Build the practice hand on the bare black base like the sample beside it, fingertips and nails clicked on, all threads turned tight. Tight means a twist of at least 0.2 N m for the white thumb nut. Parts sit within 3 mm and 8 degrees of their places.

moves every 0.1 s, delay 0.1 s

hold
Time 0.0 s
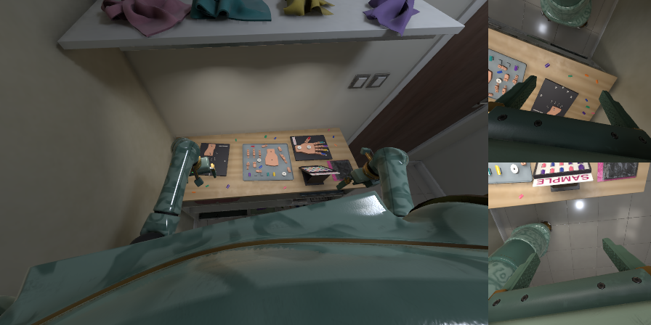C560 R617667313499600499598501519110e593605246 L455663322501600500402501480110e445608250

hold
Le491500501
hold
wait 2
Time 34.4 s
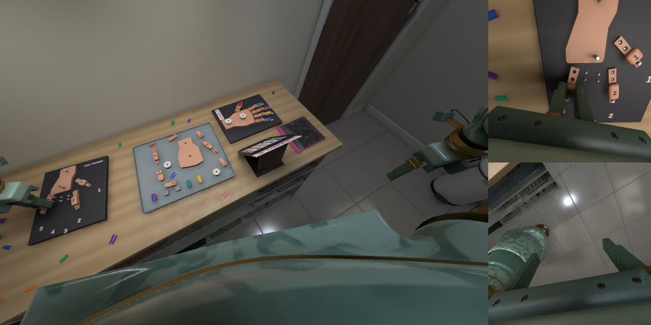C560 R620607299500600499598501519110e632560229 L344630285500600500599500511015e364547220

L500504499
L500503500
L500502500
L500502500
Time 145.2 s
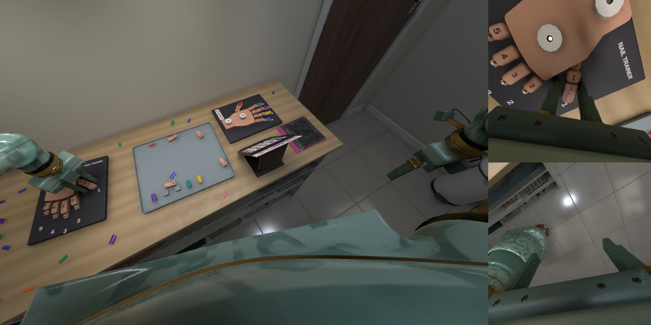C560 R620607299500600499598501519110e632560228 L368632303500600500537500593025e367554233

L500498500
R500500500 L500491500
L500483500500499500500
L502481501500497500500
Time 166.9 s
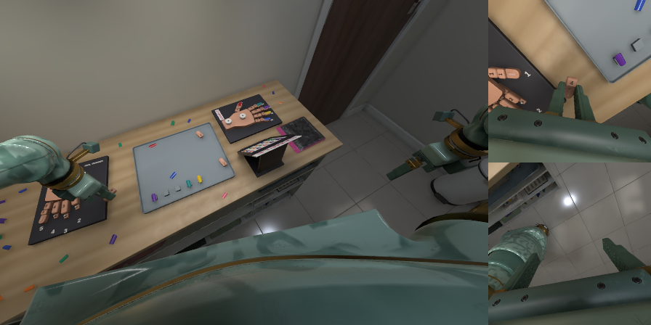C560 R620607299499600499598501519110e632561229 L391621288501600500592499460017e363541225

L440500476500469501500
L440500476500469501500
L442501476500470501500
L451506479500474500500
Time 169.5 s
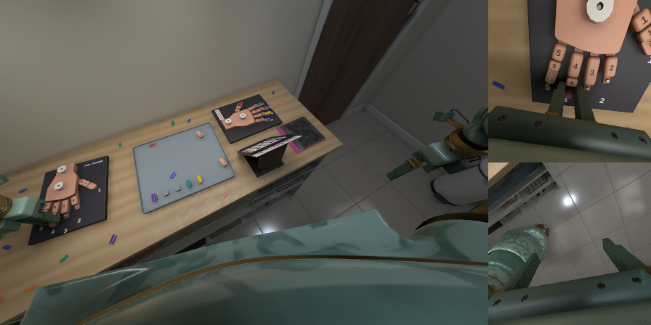C560 R620607299500600499598501519110e632561229 L354631274500600500597500526017e363539212

hold
hold
L500500499
L500499499
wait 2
L499502500
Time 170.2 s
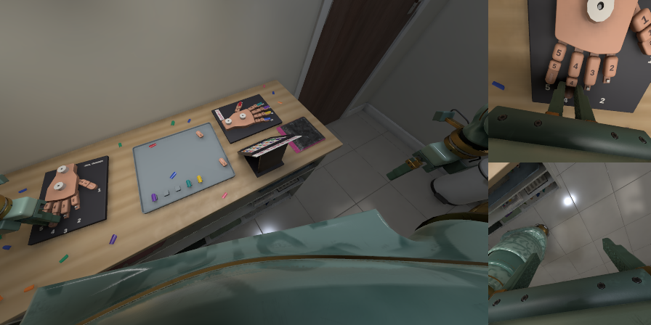C560 R620607299500600499598501519110e632560229 L354631274500600500597500526017e363539212

L499506500
L500508500
L500510499
L500512499
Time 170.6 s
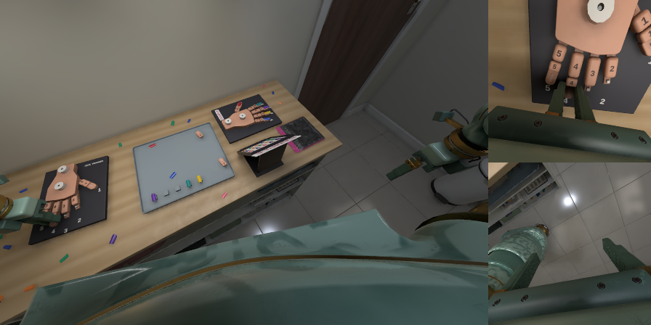C560 R620607299499600499598501519110e631561229 L353632274500600501596500526017e363539212

L500513499
L500514499
hold
hold
L500510499
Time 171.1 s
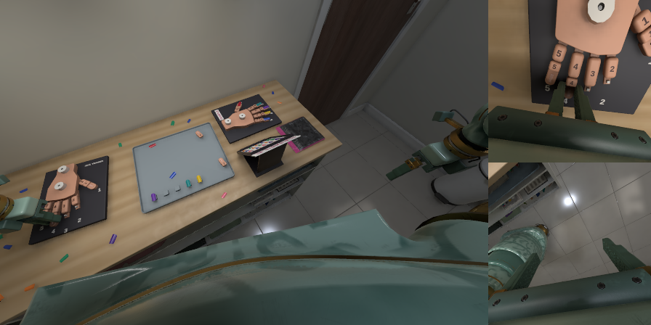C560 R620607299499600499598501519110e631561229 L353632274500600501596500527017e362539213

L500506499
L500503499
L500501499499501499508
hold
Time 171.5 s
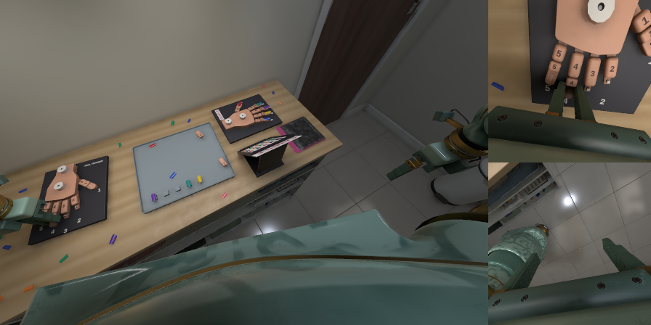C560 R620607299500600499598501519110e632560229 L354631274500600501596500526017e363539212

L500500500499500500510
hold
hold
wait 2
L500500499500500500492
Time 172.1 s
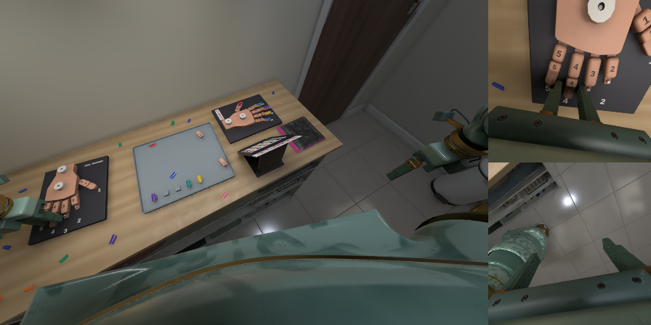C560 R620607299500600499598501519110e632560229 L354632274500600500597500526027e363539212

hold
hold
L500499500
L500492500
L501485500
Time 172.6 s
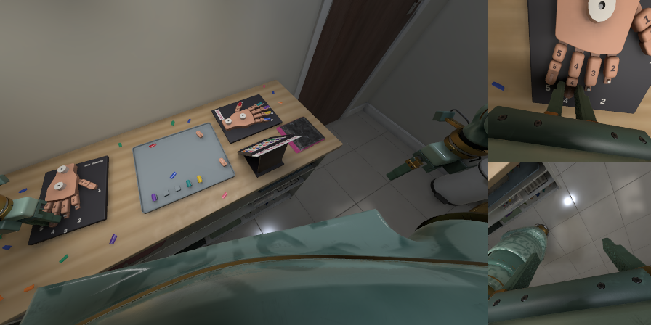C560 R620607299500600499598501519110e632560229 L354631274500600500597500526019e363539211

L503483501500501500500
L508484504500502500481
L521487510500506500500
L535490515500510500500
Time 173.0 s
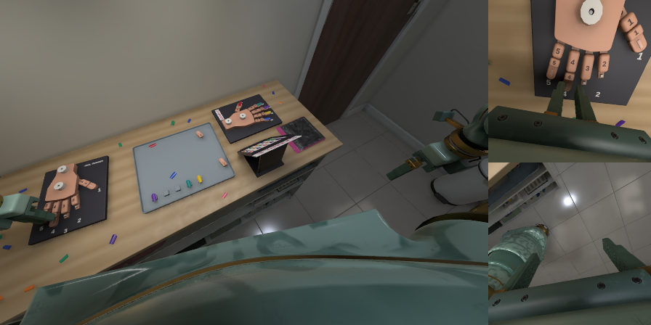C560 R620607299500600499598501519110e632560229 L355625275500600500597500525014e364537210

L548495521500513500500
L557498525500515500500
L561500527500517500500e499508536
L562500528500517499500
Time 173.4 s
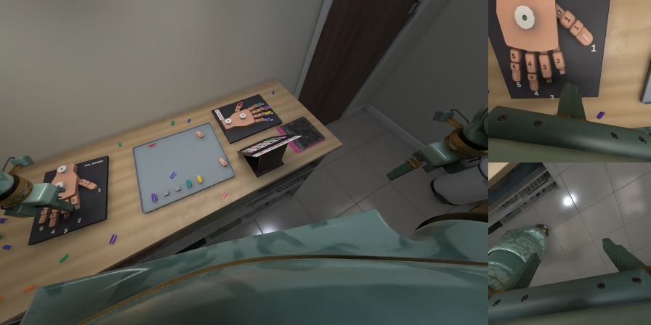C560 R620607299500600499598501519110e632561229 L378622284500600500600500504000e363540220

L561499528500517499500
L562500527499517499500
L562500527500517500500
L563500527500517500500
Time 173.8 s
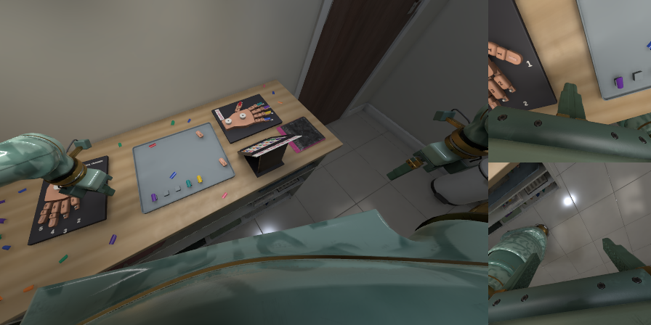C560 R620607299500600499598501519110e632560229 L401622294500600500598500481000e365543235

L563500527500518500500
L562500527500518499500e529507556
L562500527501517499500
L562499527501517499500
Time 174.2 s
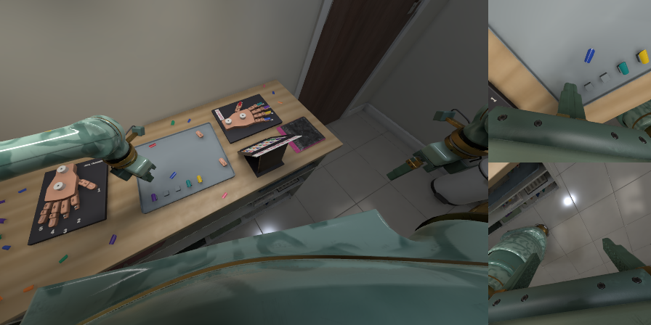C560 R620607299500600499598501519110e632560229 L428622305500600499590500457000e375548259

L562499527500517500500
L562499527500517500500
L562500527500517499500
L560501526501516499500
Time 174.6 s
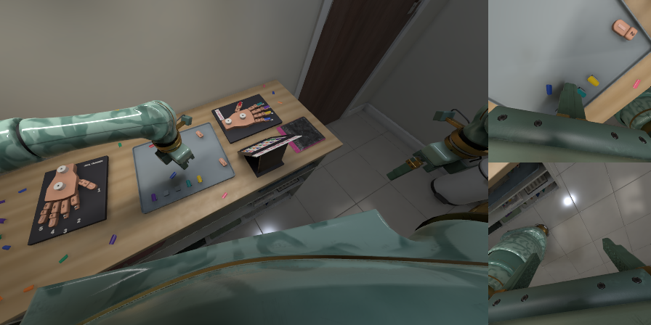C560 R620607299500600499598501519110e632560229 L454622316499600499576500435000e394550280

L552506523501514499500
L541510519501512499500
L526509512501508500500
L513506506
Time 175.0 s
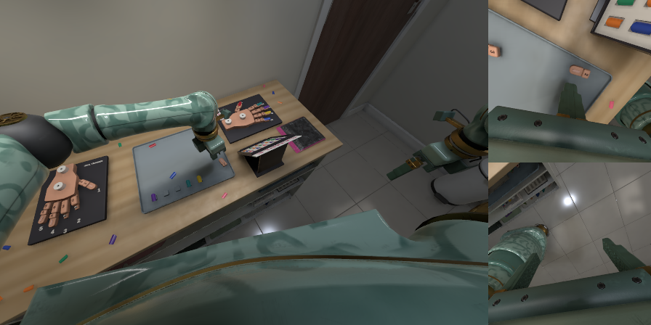C560 R620607299500600499598501519110e632560229 L477624326500600499561500421000e415555290

L503503503501501499500
hold
L499500500500500500500
hold
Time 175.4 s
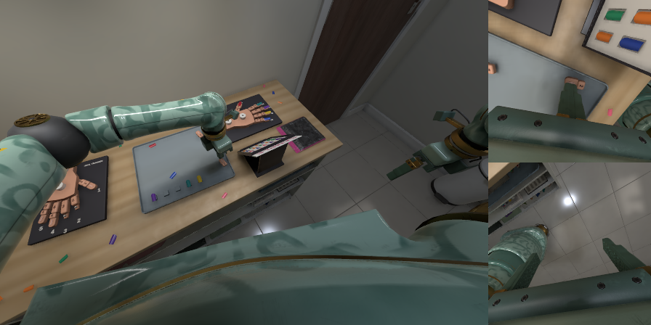C560 R620607299500600499598501519110e632560229 L480626328500600500558500419000e419556291

hold
hold
hold
hold
L497498501500498500500
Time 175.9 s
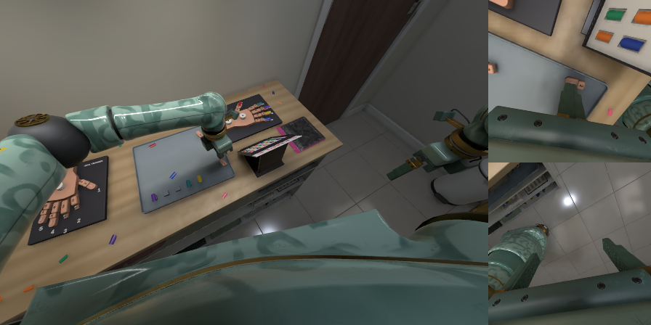C560 R620607299500600499598501519110e632560229 L480626328500600500558500419000e419556291

L495495503500494500500
L495495503500483500500
L497496502500472500500
L498498502500461500500
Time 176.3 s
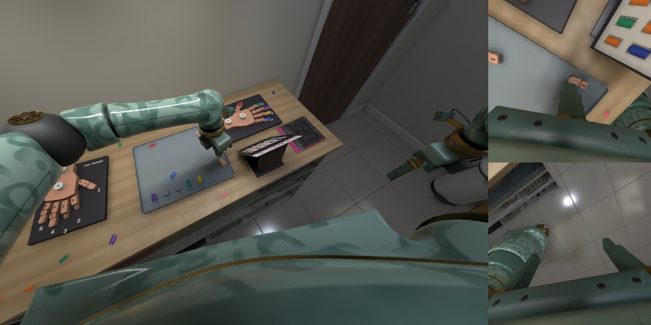C560 R620607299500600499598501519110e632560229 L479625329500600500571500430000e418555291

L498498502500453500500
L499498501500449500500e501488503
L499498501501447500500
L500500500501447500500
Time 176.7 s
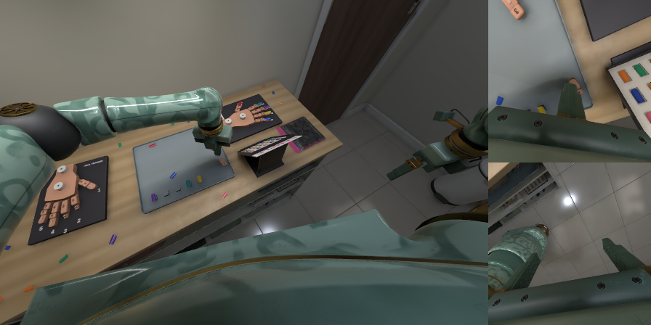C560 R620607299500600499598501519110e632560229 L478624329500600500600500492000e418551292

L501501500500447500500
L502501499500447500500
L503501499500449500500
L504502497500456500500
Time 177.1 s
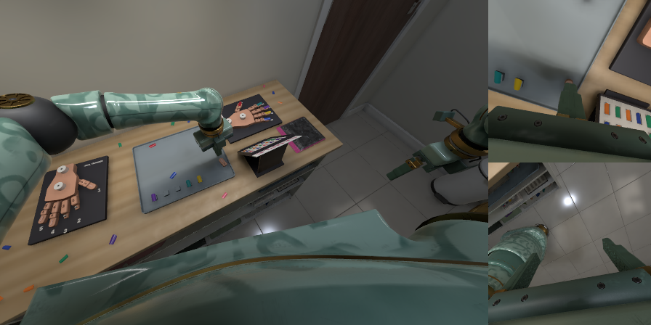C560 R620607299500600499598501519110e632560229 L479625329500600500571500571000e419547294

L504503497500466500500e506493503
L503502497500479500500
L503502498500489500500
hold
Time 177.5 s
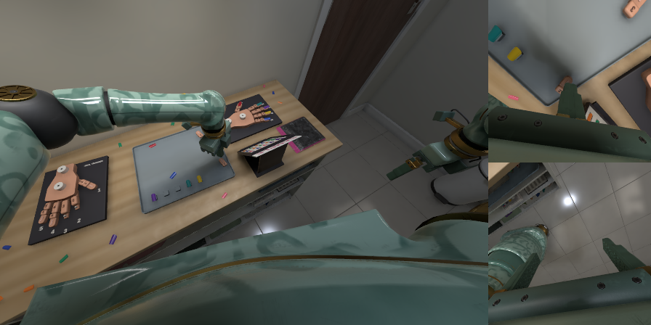C560 R620607299500600499598501519110e632560229 L480626328500600500542500591000e421546294

L501502499500499500500
L500501500
hold
hold
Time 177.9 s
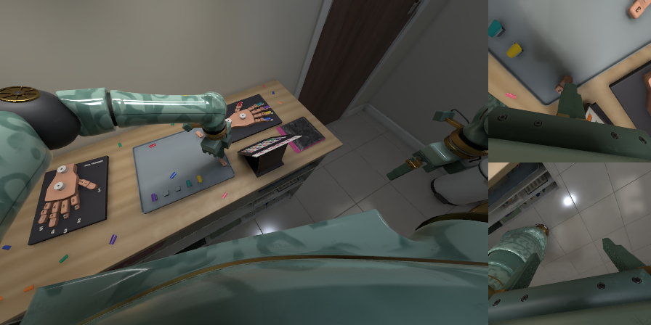C560 R620607299500600499598501519110e632560229 L481626328500600500541500591000e422546294

hold
L500503499500501500500
L500507499500502500500
L500509499
L500509499
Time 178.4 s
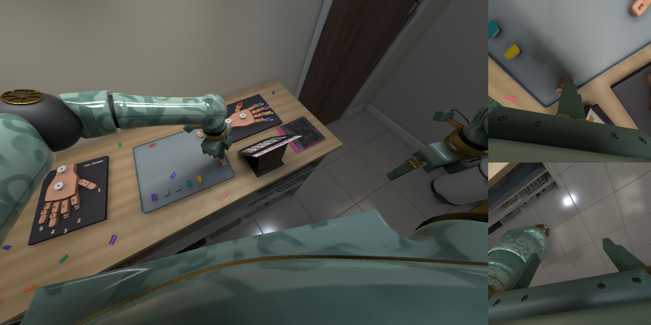C560 R620607299500600499598501519110e632560229 L481629328500600500542500591000e422547294

L500509499
L500508500
L500505500
L500503500
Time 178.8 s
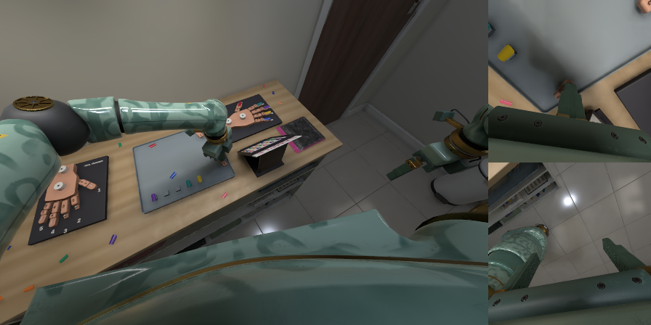C560 R620607299500600499598501519110e632560229 L481632328500600500542500591000e423550294

hold
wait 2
L499502499
L496501497
L492501495
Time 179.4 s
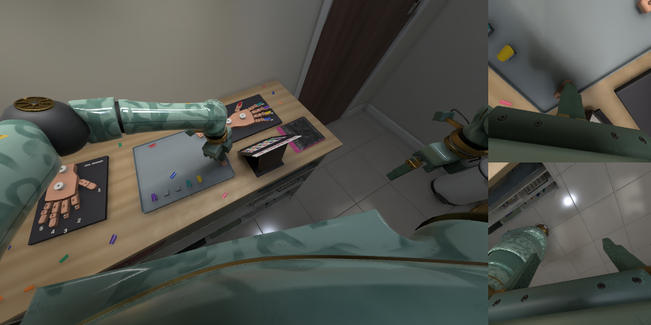C560 R620607299499600499598501519110e632560229 L480632328500600500542500591000e422550294

L489501494
L490501495
L493501497
hold
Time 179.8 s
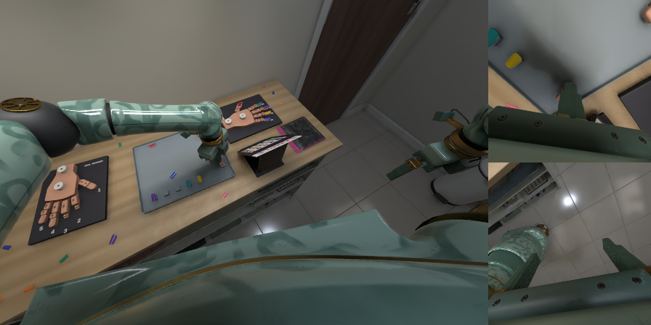C560 R620607299499600499598501519110e632560229 L477632326500600500542500591000e418549293

hold
hold
L499499500
L499497500500500500500
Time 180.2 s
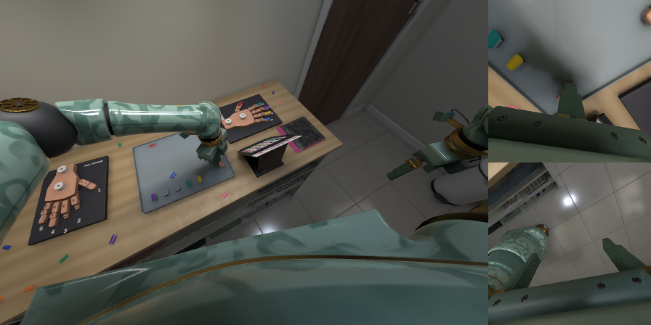C560 R620607299500600499598501519110e632560229 L477632326500600500542500591000e418549293

L499494500500498500500
L499491499500493500528
L498491499500482500500
L497493498500471500500
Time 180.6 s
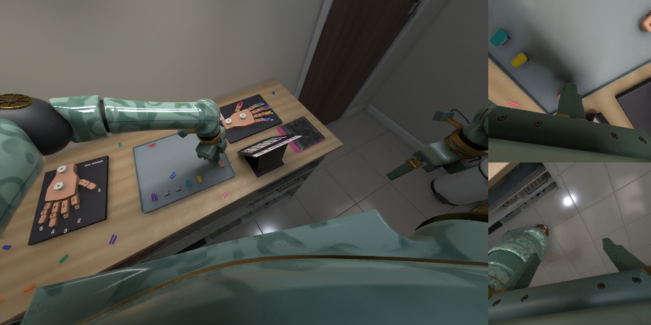C560 R620607299500600499598501519110e632560229 L476629326500600500531500595000e417547293

L496496498500459500500
L496498497500450500500
L496498497500446500500e500487502
L496498497500445500500e501486502
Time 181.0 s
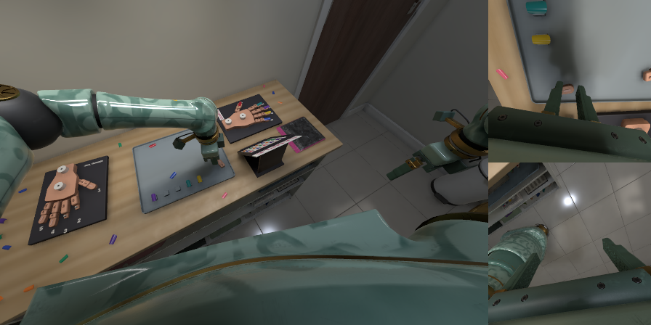C560 R620607299500600499598501519110e632560229 L475628325500600500473500596028e416544293

L498499498500445500500e503488502
L500500498500445500500
L501500499500445500500
L502500499500445500500
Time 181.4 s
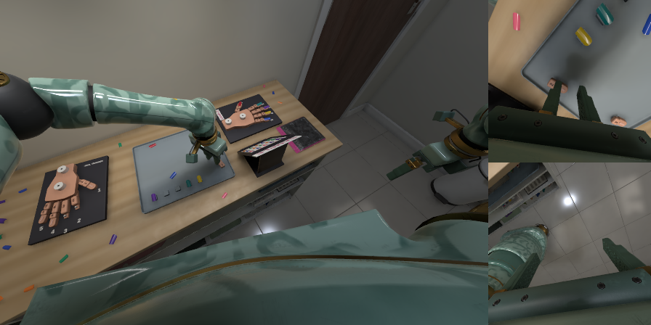C560 R620607299500600499598501519110e632560229 L474628324500600500407500538028e418538294

L503500499500445499500
L504500499500447499500e510488503
L504500500500454500500
L504500500500463500500
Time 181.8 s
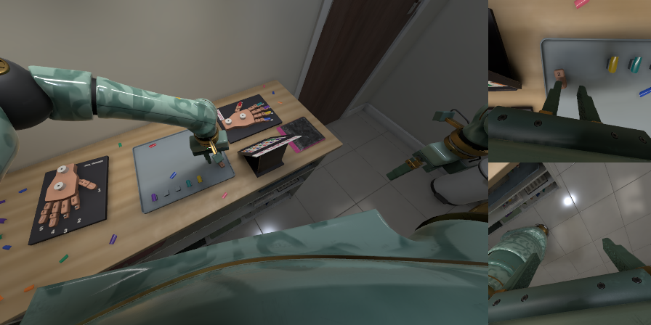C560 R620607299500600499598501519110e632561229 L476628324500600500407500464028e422533295

L503500500500476500500
L502500500500488500500
L501501500500496500500
hold
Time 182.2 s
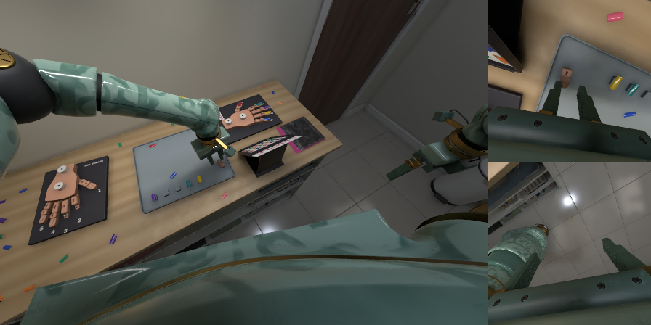C560 R620607299500600499598501519110e632561229 L477629325500600500418500443028e424533296

L500501499
L500500499
hold
hold
L503502503500505500500
